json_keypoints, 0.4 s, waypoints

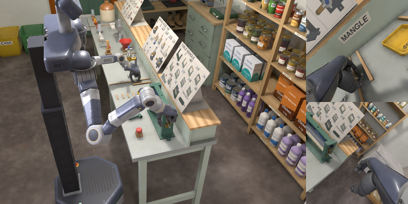R 430 -442 322, 0 0 -100, 97 26 0, 40, tips 15 20 124, 23 74 125, 6 75 125, -10 40 66, -21 39 59. L 486 412 22, 1 0 -100, -100 2 -1, 15, tips 15 -26 124, 15 -68 125, 6 -44 74, -10 -40 66, -22 -39 60. Base. Camera 45 -1409 1243, 25 75 -61, 96 -29 2
{"right": {"points": [429.4, -442.1, 442.5, 401.0, -449.4, 322.3, 458.7, -434.1, 322.6], "thumb": [15.1, 19.8, 124.3], "index": [23.3, 74.3, 125.1], "middle": [5.9, 74.6, 125.5], "ring": [-10.1, 39.9, 66.3], "little": [-21.1, 39.4, 59.4]}, "left": {"points": [485.6, 412.2, 142.5, 469.0, 412.6, 22.3, 504.0, 411.9, 22.6], "thumb": [14.7, -25.8, 124.4], "index": [14.9, -67.8, 125.4], "middle": [6.3, -43.9, 74.4], "ring": [-9.9, -40.3, 66.0], "little": [-21.7, -39.3, 59.6]}, "base": [0.0, 0.0, 0.000]}

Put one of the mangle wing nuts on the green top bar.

{"right": {"points": [429.2, -442.3, 442.4, 400.8, -449.7, 322.3, 458.6, -434.3, 322.5], "thumb": [15.2, 19.6, 124.3], "index": [23.4, 75.0, 125.1], "ring": [-10.1, 39.9, 65.9], "little": [-21.6, 39.4, 59.4]}, "left": {"points": [486.1, 411.8, 134.5, 470.5, 412.2, 14.5, 501.4, 411.4, 14.4], "thumb": [14.6, -30.6, 124.3], "index": [14.9, -63.7, 125.4], "middle": [6.3, -43.8, 74.6], "little": [-21.0, -39.5, 59.2]}, "base": [0.1, -0.6, 0.000]}
